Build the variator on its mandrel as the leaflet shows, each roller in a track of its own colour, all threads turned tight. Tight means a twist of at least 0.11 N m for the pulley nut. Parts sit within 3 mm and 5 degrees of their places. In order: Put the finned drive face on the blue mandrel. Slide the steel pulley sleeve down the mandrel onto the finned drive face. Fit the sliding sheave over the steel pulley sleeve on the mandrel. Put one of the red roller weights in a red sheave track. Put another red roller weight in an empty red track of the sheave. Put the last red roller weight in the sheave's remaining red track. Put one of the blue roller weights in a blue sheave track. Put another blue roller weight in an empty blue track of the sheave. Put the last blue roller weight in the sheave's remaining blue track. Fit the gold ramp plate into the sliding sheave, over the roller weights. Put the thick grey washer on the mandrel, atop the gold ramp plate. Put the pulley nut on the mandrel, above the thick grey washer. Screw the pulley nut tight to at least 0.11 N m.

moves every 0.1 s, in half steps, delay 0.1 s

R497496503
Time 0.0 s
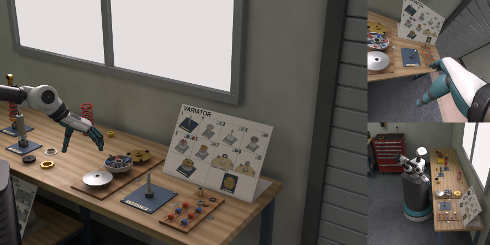C523 R414683631500600500596500527096t515488623i521606624m504606625r487607622l472604602e316617594

R497492503
R496484501e500494494
R496474501e499482490
R494462500500500497500e498470489
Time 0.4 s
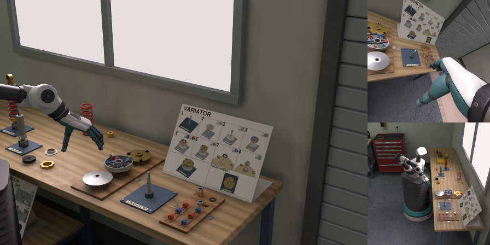C523 R413681630500600501596500527096t515488623i521606624m504606625r487607622l472604602e316615594

R490446498502500496500e491460489
R485428498502500493500e478454490
R479408497502500493500e465448493
R476404497501500492500e464448492
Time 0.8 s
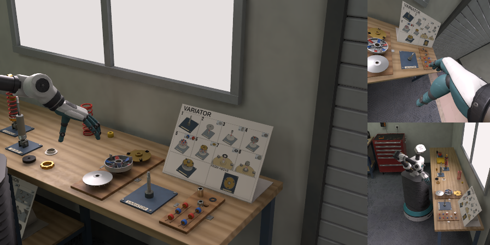C523 R411668629504600502596496527096t515488623i521606624m504606625r487607622l472604602e311605594

R477410499502500493500e468450488
R480418499502500493500e473454484
R483424499500500494500e476454484
R485426498500500494500e477456486
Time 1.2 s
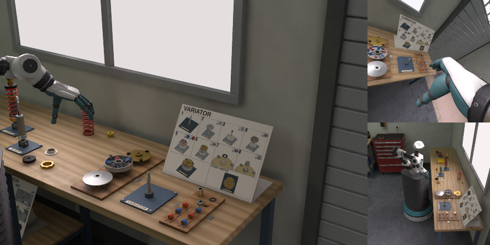C523 R407651629509600503596490526096t515488623i521606624m504606625r487607622l472604602e304595592

R483428499502500496500e478456484
R483426499502500496500e480456486
R483426499502500496500e480456486
R486426499502500496500e480456486
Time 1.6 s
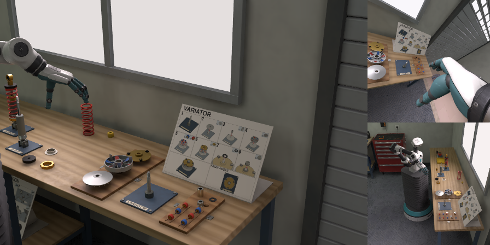C523 R404637628512599504596487526096t515488623i521606624m504606625r487607622l472604602e299585591

R486430499500500497500e482456486
R487430501499500496500e482456486
R487432501499500496500e484456488
R489432502500500497500e487456488
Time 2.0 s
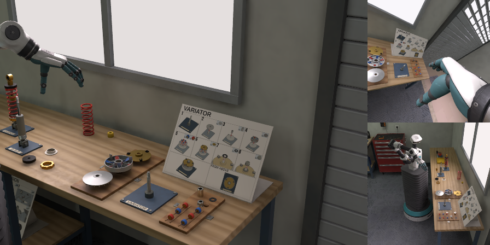C523 R402624627516599504595484526096t515488623i521606624m504606625r487607622l472604602e296575590

R490434501502500499500e489456488
R491434502500500497500e489456488
R491434502500500497500e489456488
R491434502e489456488
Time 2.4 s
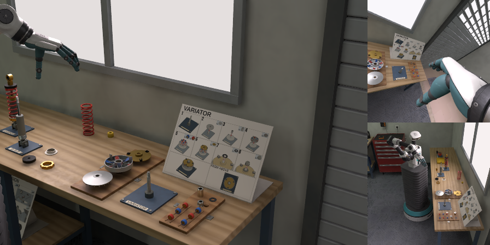C523 R400612626518598505595482526096t515488623i521606624m504606625r487607622l472604602e293564589

R493434501502500499500e492456488
R494438502e494456490
R495440504e495456488
R498446504499500498500e499456490
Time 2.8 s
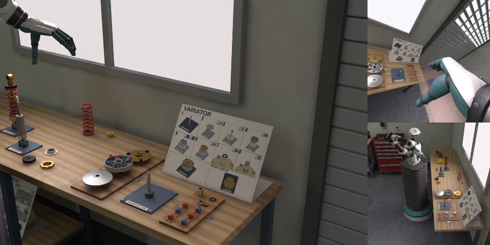C523 R399600626519598506595480526096t515488623i521606624m504606625r487607622l472604602e291554589

R498456504e503462482
R498468504e504474480
R500480503e504488483
hold
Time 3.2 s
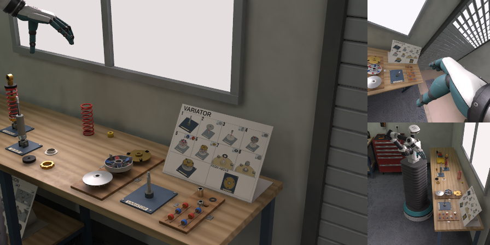C523 R398593626519598506594480526096t515488623i521606624m504606625r487607622l472604602e291547587

hold
hold
hold
hold
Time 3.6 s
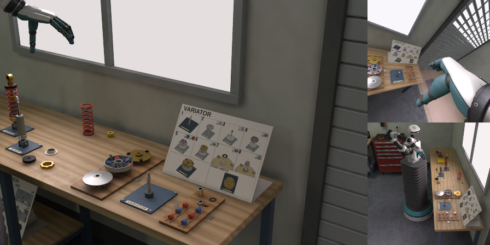C523 R398593626519598506594480526096t515488623i521606624m504606625r487607622l472604602e291547587

B500499501
B501496506
B502489516
B504481527
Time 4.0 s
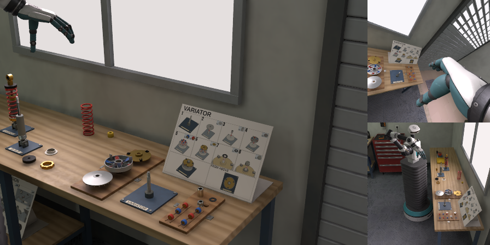C523 R399593628519598506594480528096t515488623i521606624m504606625r487607622l472604602e294548585

B506474537
B508467546
B510461555
B512456563
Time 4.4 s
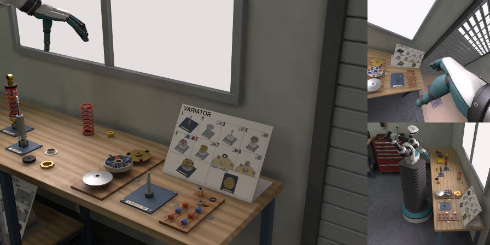C523 R412593631518598509589480540096t515488623i521606624m504606625r487607622l472604602e313548576

B513452569
B513449573
B514447577
B515446580
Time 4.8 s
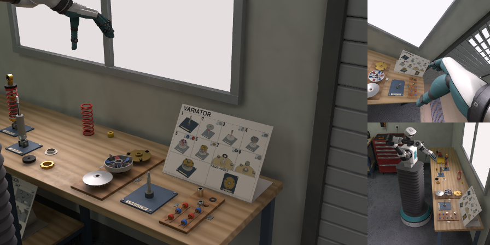C523 R431593643516598512579480558096t515488623i521606624m504606625r487607622l472604602e345547568

B515446579
B515446577
B514448574
B513452569
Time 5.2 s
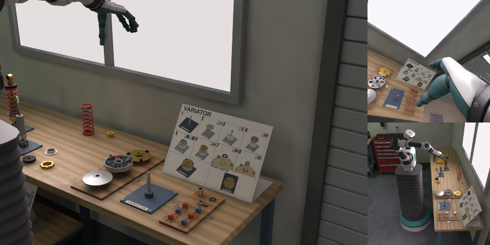C523 R448593659513598515563480575096t515488623i521606624m504606625r487607622l472604602e381547567

B512456563
B510460557
B508467549
B506474539
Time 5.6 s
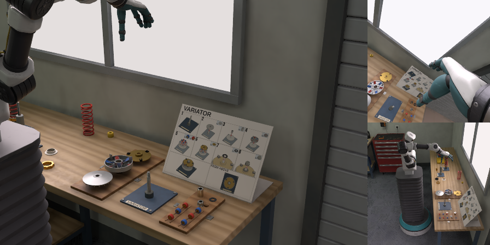C523 R458593673510598517550480585096t515488623i521606624m504606625r487607622l472604602e406547572

B505480529
B503487517
B501495507
hold
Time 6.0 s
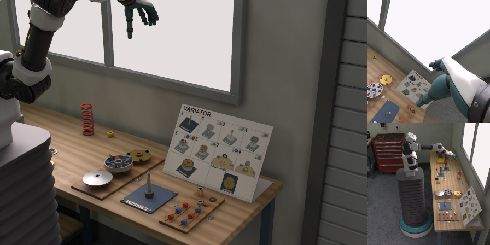C523 R461594679509598518544480587096t515488623i521606624m504606625r487607622l472604602e415546574

hold
hold
hold
hold
